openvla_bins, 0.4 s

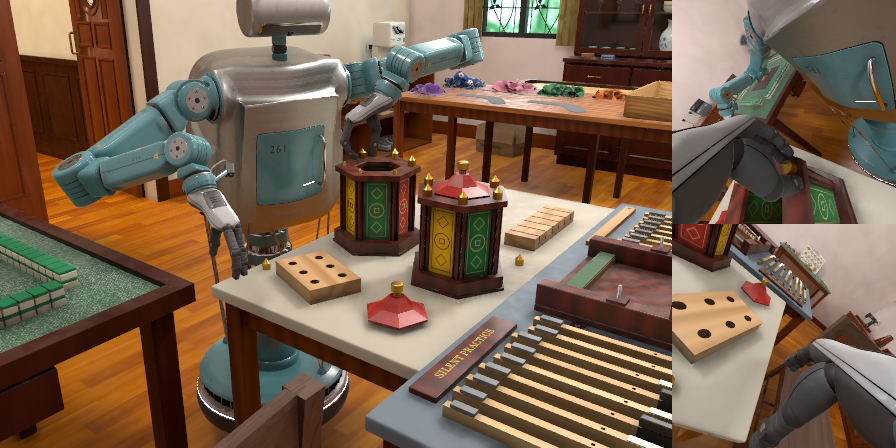R -209 69 1200, 0 94 35, 58 28 -76, 96, tips 15 -12 123, 21 106 124, 4 106 125. L 62 -169 1469, 4 94 34, 93 -15 32, 29, tips 15 -25 124, 24 -68 126, 6 -69 125. Base. Camera 544, -1 -94 -34

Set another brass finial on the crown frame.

128 128 128 128 128 128 255 128 128 128 128 128 128 128 128 128 129 123 126 128 128 128 94 128 129 128 128 126 127 129 127 128 128 128 128
